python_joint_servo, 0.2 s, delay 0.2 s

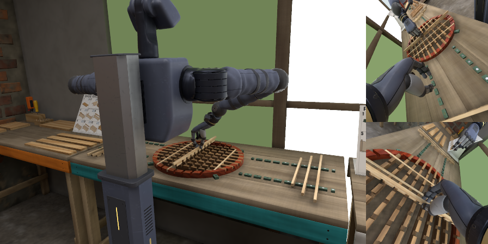R joints 89 29 -118 106 97 -28 -23, 419 3 841, -2 0 -100, 0 100 0, 4, tips 15 37 124, 24 56 126, 6 56 126, -9 40 61, -20 38 55. L joints 78 77 -90 87 126 -75 -88, 450 400 914, 0 0 -100, 0 100 0, 24, tips 14 -27 124, 24 -66 126, 6 -66 125, -9 -40 66, -22 -39 59. Torso joints 688. Base. Camera -693 -573 1269, 83 50 -23, 50 -86 -4
right.servo_j([1.561, 0.503, -2.051, 1.849, 1.700, -0.488, -0.393])
right.gripper.move(0.004)
right.move_thumb(0.015, 0.037, 0.124)
right.move_index(0.024, 0.056, 0.126)
right.move_middle(0.006, 0.056, 0.126)
right.move_ring(-0.009, 0.040, 0.061)
right.move_little(-0.020, 0.038, 0.055)
left.servo_j([1.365, 1.343, -1.564, 1.527, 2.195, -1.302, -1.543])
left.gripper.move(0.024)
left.move_thumb(0.014, -0.027, 0.124)
left.move_index(0.024, -0.066, 0.126)
left.move_middle(0.006, -0.066, 0.125)
left.move_ring(-0.009, -0.040, 0.066)
left.move_little(-0.022, -0.039, 0.059)
torso.move(0.688)
base.move(0.000, 0.000, 0.000)

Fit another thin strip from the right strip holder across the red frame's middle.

right.servo_j([1.554, 0.504, -2.047, 1.844, 1.709, -0.493, -0.413])
right.gripper.move(0.000)
right.move_thumb(0.017, 0.055, 0.118)
right.move_index(0.022, 0.047, 0.122)
right.move_middle(0.006, 0.047, 0.122)
right.move_ring(-0.010, 0.040, 0.061)
left.move_thumb(0.015, -0.027, 0.124)
left.move_index(0.024, -0.067, 0.126)
left.move_little(-0.021, -0.039, 0.059)
